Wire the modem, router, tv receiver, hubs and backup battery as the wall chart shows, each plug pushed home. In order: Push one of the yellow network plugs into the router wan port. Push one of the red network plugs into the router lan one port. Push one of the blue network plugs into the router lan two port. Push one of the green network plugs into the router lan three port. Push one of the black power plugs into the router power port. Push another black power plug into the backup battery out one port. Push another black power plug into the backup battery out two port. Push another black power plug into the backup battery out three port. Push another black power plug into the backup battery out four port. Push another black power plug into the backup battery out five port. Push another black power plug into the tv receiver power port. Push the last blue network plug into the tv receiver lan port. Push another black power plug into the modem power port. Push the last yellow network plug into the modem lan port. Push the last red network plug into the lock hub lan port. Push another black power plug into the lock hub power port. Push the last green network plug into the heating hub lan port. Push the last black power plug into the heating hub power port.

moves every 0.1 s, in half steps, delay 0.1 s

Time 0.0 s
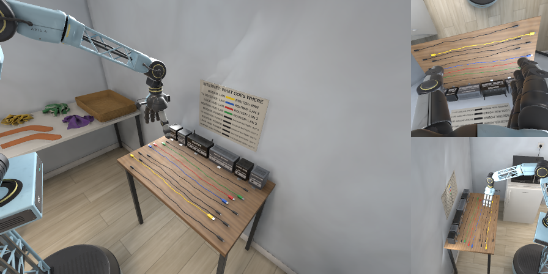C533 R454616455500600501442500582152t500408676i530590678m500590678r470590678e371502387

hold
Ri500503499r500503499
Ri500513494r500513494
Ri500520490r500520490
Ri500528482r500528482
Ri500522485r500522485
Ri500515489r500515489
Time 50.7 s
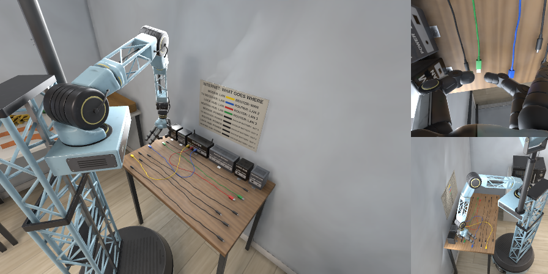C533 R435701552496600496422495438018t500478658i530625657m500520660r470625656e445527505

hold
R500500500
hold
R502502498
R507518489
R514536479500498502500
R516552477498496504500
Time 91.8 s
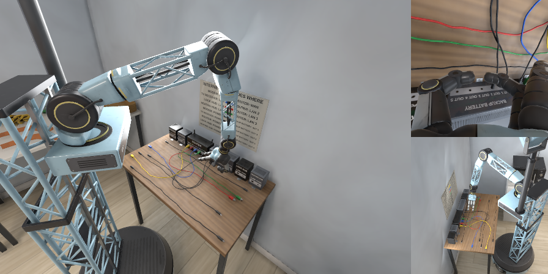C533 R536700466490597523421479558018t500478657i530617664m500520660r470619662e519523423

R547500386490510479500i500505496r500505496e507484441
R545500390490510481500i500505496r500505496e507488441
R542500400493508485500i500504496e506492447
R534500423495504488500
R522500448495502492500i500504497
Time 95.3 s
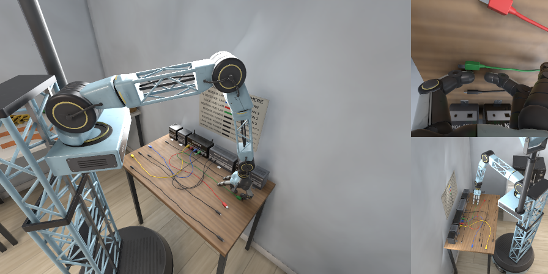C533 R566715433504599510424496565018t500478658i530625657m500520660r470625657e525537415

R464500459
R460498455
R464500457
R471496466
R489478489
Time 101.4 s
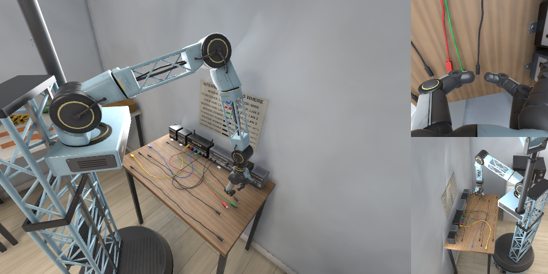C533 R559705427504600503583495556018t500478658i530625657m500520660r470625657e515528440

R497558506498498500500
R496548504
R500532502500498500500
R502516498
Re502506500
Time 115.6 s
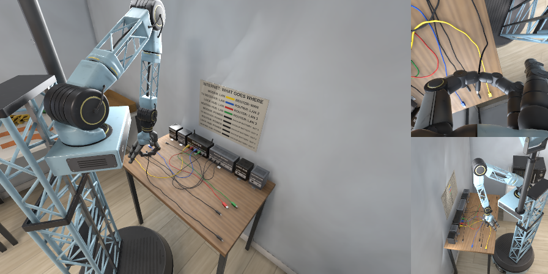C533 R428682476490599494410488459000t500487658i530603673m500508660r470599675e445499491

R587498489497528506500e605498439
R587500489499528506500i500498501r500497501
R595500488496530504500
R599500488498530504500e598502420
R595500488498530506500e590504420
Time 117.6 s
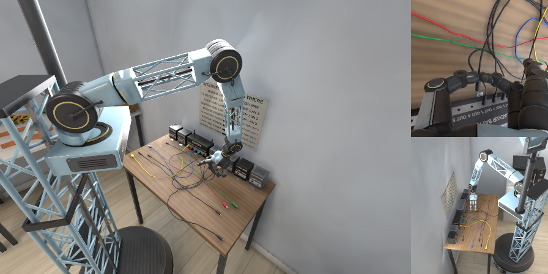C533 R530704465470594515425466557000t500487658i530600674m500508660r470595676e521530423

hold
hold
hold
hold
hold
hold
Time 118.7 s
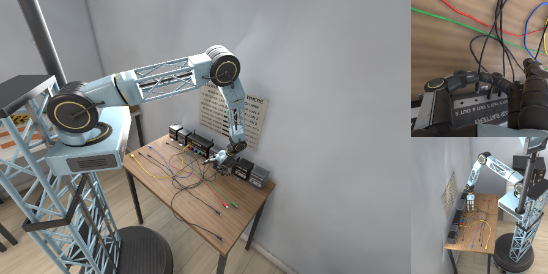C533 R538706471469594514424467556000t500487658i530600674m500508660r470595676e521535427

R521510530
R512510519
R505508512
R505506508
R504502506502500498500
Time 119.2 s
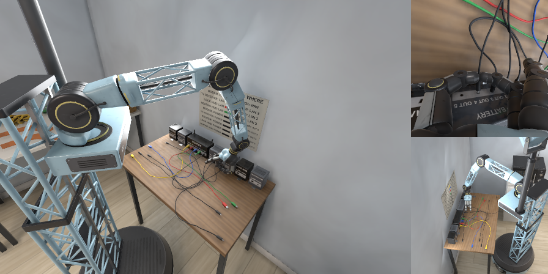C533 R542708477469594513423467555000t500487658i530600674m500508660r470595676e521541433

R505496508507500493500
R503492508513502491500
R505490510517504489500
R507492511517504489500
R509494511511502491500
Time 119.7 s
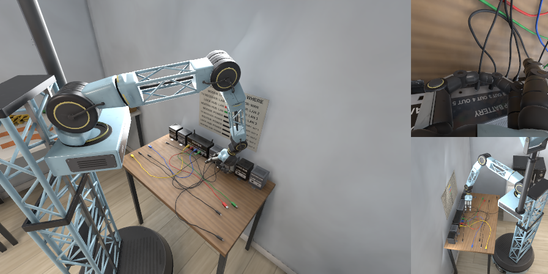C533 R542708479476594523422467553000t500487659i530600674m500508660r470595676e523539425

R511496513
R513496515
R513496517
hold
hold
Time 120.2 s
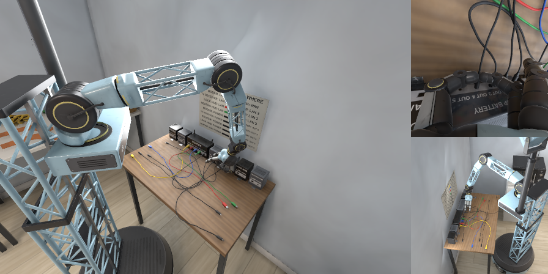C533 R543708480478594525422468553000t500487659i530600674m500508660r470595676e523539424

R502496502t500503498i500499500m500496498
R493494493t500500501i500501500m500499500
R487480483t500499500i500501500m500501500
R472466478500498500500
R441462493500490500500t500499499i500499500m500502500
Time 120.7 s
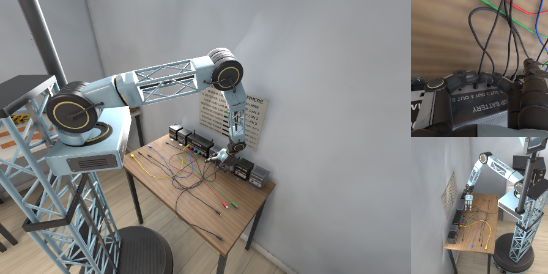C533 R540704477478594525421468553000t500486659i530601674m500509661r470595676e523534421

R407472512498480498500t500496499i500509494m500506500r500513493
R386484527496472496500t500493499i500516489m500509500r500517491e467458567
R381492536494468497500t500492499i500518487m500510500r500520488
R381498538494464497500t500495500i500514490r500516489
R381500538496462496500t500498500i500510492r500513490
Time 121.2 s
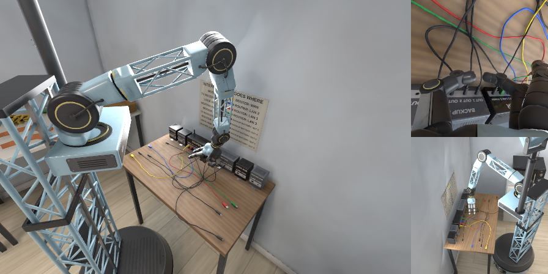C533 R515700483476596517411472535015t500479658i530616664m500518660r470613666e517525432

R381500538496460494500i500506495r500509493
R379500538496460494500i500503497r500505495
R381500540495460492500i500504496
R385500538495458492500
R385500538497458492500r500505496e414488603
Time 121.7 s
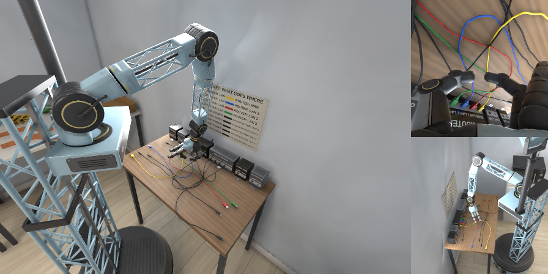C533 R480700494479598505402479497018t500478658i530621660m500520661r470620661e497520463

R383500538497458492500r500505496e412492596
R385500538497458492500e405492592
R387500535499458492500e395492589
R391500535499462492500e391494583
R394500533500464494500e386494576
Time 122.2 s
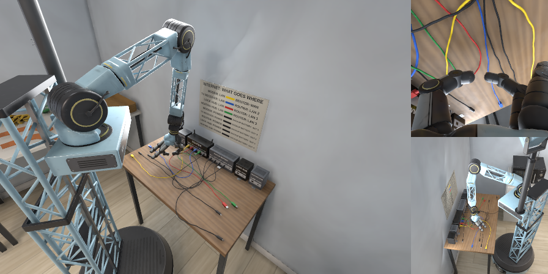C533 R453700502485599497408485464018t500478658i530621660m500520661r470624657e478518483

R396498533501464494500e381494568
R395500535501464494500e381494560
R389498537501464492500e378498554
R385500538503464492500e379500546
R383500538503466494500e379500538
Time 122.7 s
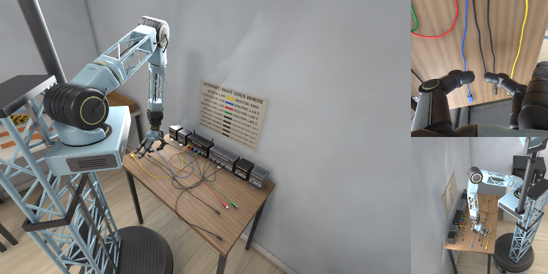C533 R421700512493600494426491433018t500478658i530621660m500520661r470625657e441517502

R387500535504470496500e384502530
R400500530504476496500
R426500522502482498500
R451500516502488498500
R479500508
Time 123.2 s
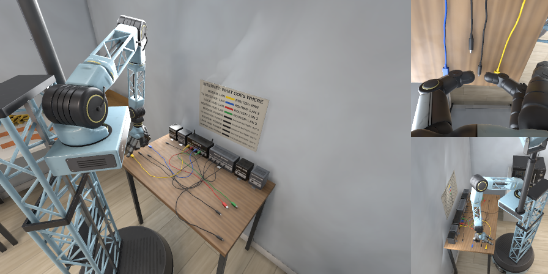C533 R399701519497600495440494420018t500478658i530621660m500520661r470625657e420518507

hold
hold
hold
hold
R505518492500506500500
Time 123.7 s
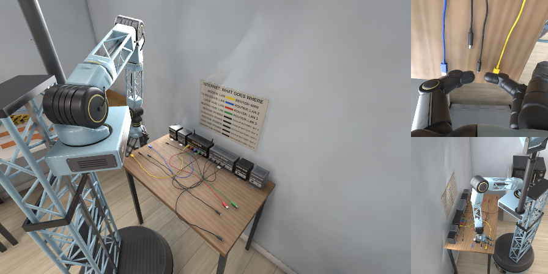C533 R397701519497600496441495419018t500478658i530621660m500520661r470625657e417518508

R511538483500510500500
R513554483502512500500
R509556487504512498500
R505548492502508498500
R502532498
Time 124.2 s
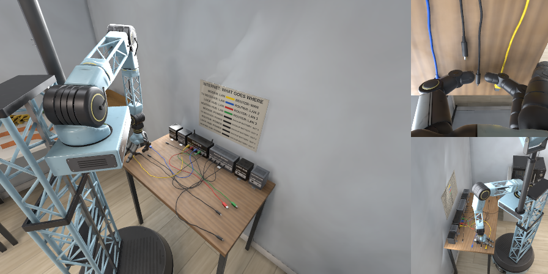C533 R399712516498600497434496425018t500478658i530621660m500520661r470625657e405526511

R504516500
hold
hold
Rt500502500i500503497m500498500
Rt500505500m500494500
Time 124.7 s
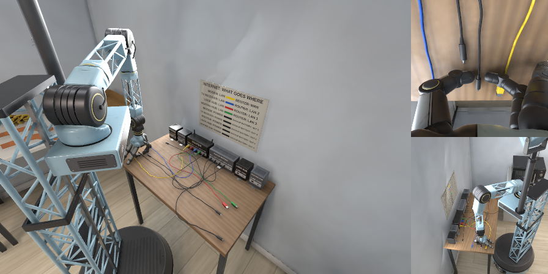C533 R400715516498600497434496425018t500478658i530621660m500520661r470625657e401530512

hold
Rt500504500i500504496m500494500
R500500500t500504500m500494500
Rm500494500
Rt500504500m500494500
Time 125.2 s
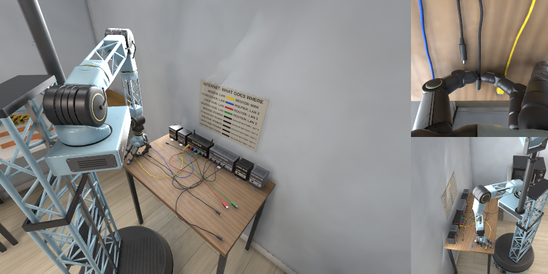C533 R400715516498600497434496425003t500484658i530620661m500511661r470625657e401530512

Rt500504499
Rt500505499m500497499
Rt500501499i500504496m500497498
Rt500501498i500502498m500494496r500497502
Ri500499501r500495505
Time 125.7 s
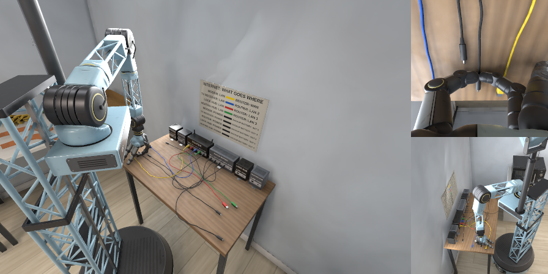C533 R400715516498600497434496425000t500487658i530620661m500508661r470624657e401530512

Rt500503498i500498502m500493497r500493506
R500496500t500504498i500497503m500493497r500492506
R500476498500502500500t500505498i500495504m500493496r500492506
R500452498500506500500i500494504m500492495r500492506
R506420498498512502500i500495504r500492505
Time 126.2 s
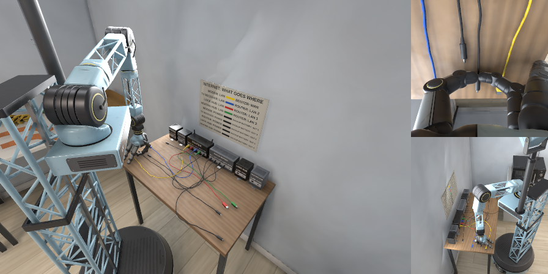C533 R400712516498600497433496426000t500486658i530614666m500507660r470614666e402529512

R514398495496518502500t500505497i500496503r500492505
R535394487496522504500i500494504r500492505e614406450
R550404478496524504500i500496502r500492505e612418445
R570430468494526504500i500498501r500492504e624440446
R591456460494526504500i500498501r500495502e626464447
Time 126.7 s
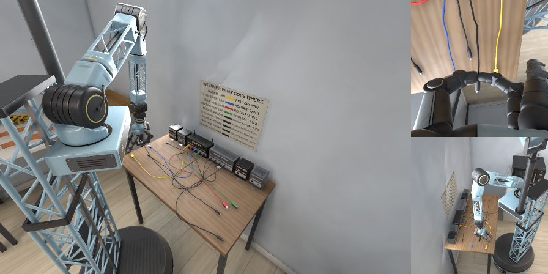C533 R407687513495600496421494440000t500486658i530606671m500507660r470602673e423506501

R606474453495528506500i500495503r500497501e620478450
R612484453495532506500i500495503r500496502e616486448
R614490450495534506500e614494444
R616496450495534506500e613498440
R616498450497534508500e611502435
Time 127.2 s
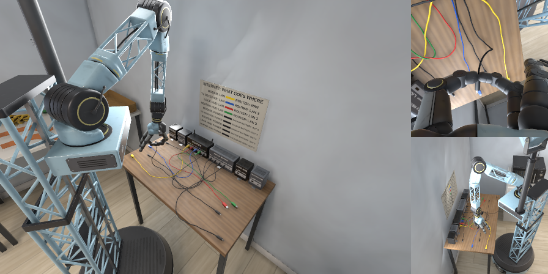C533 R436682501489599494407487464000t500486658i530602673m500507660r470595676e452500488

R616500450497536508500e605504431
R612500453497536506500e595504430
R609500455499534506500e586504429
R605500455499532506500
R607500455499532506500
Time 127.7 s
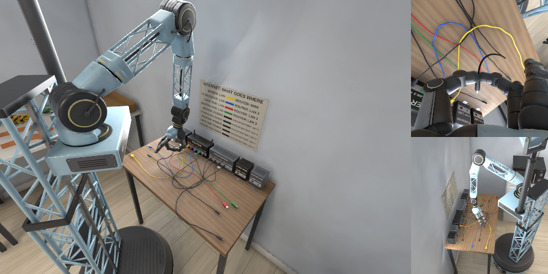C533 R469682488480598497402480499000t500486658i530602674m500507660r470595677e483501466

R606500453499532506500
R610500451500532506500
R612502451500534506500
R614504452500534506500e564522406
R614510452500532506500e559528413
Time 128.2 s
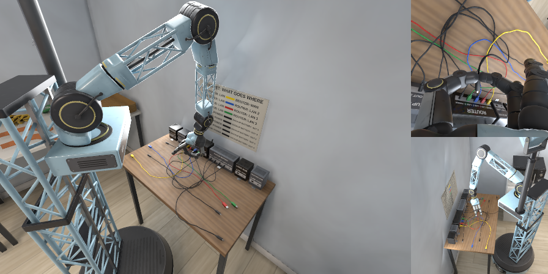C533 R498682475474597503408474528000t500486658i530602674m500507660r470595677e503505441

R612522453502530506500e558540419
R610536453502530506500e556552427
R605552455502528506500e553566435
R597562460502526504500
R583570463502524504500
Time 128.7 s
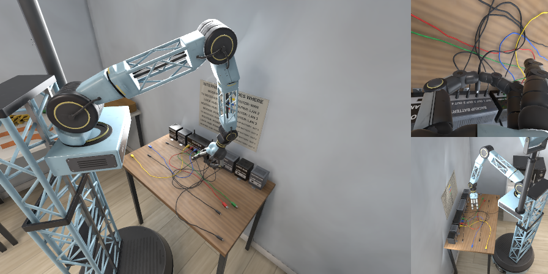C533 R524691465470595511418469549000t500486658i530602674m500507660r470595677e515516425

R570568468502518502500
R550556478502512500500
R533536487
R514518495
R504504498
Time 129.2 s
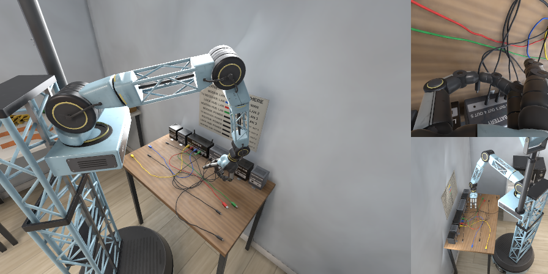C533 R539705458470594516426466558000t500486658i530602674m500507660r470595677e524534415

hold
hold
hold
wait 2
R513500515498498500500
R529502532498496500500
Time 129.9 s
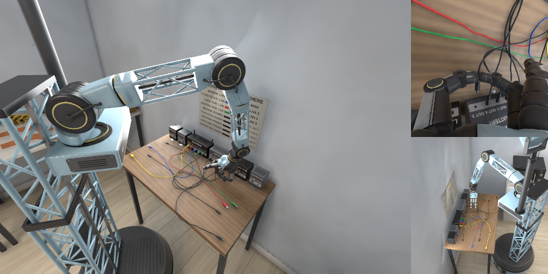C533 R539705458471594516425467558000t500486658i530602674m500507660r470595677e524534415

R540504547498496500500
R540506549498494500500
R532508542
R519512531
R512510519
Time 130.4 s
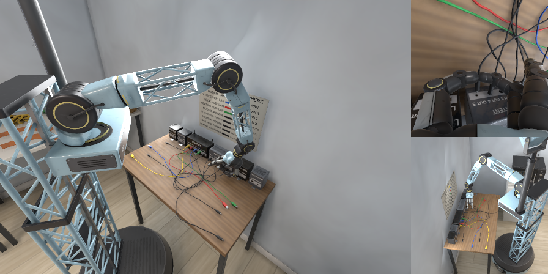C533 R548707470469594513423467555000t500486658i530602674m500507660r470595677e524542425

R505508512
R505504508
R504500506
R504496506507500493500
R505494508513502489500
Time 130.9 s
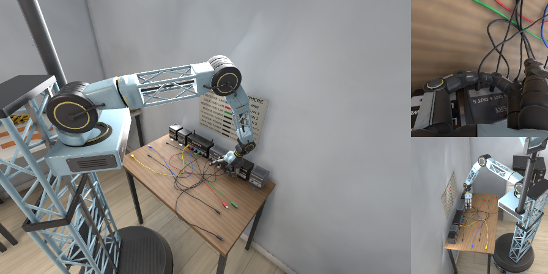C533 R549708472470594514423468555000t500486658i530602674m500507660r470595677e524543425

R505494508517504489500e507484461
R507496511517504489500e507490463
R509496511e506496471
R511496511506500496500e503500488
R511496515e500502502
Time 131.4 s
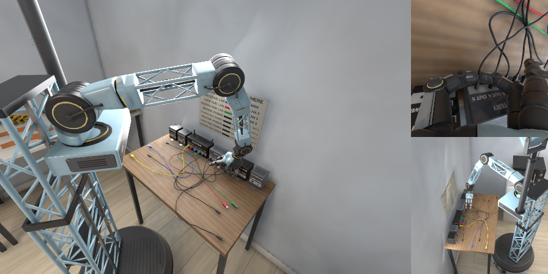C533 R550708473478594524422468554000t500486659i530602674m500507660r470595677e525541418

R511496517e500504504
R509496511
hold
hold
R500496502500500500500i500499500
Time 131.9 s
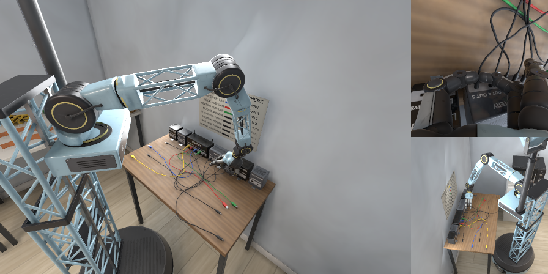C533 R550708474478594525422468553000t500486658i530602674m500507660r470595677e525541417

R493494493t500503498i500505497m500496497r500508496
R487480485t500497499i500513491m500505499r500520488
R475464484500498500500t500493499i500516489m500512500r500522487
R449460510500494498500t500493499i500515489m500513500
R419472545498490496500i500513490r500514489
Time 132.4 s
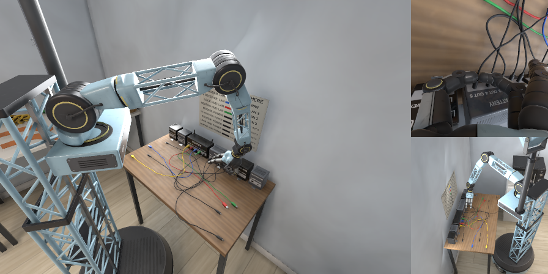C533 R548704472478594525422468553004t500483658i530612667m500511659r470610668e525536415

R401486570494486497500m500504500
R400494579494484497500
R402498578494482495500
R404500578494480495500e447480615
R400500580494480495500e439482617
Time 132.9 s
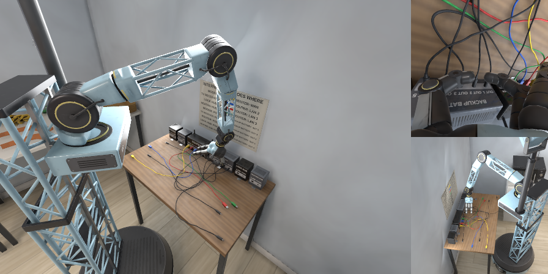C533 R521700490480596518413474543018t500478657i530624657m500520660r470624657e514526441

R400500581494480495500e433486616
R402500578493478493500e425486613
R404498580495478492500e417488611
R402500578495480492500
R404500576495480492500
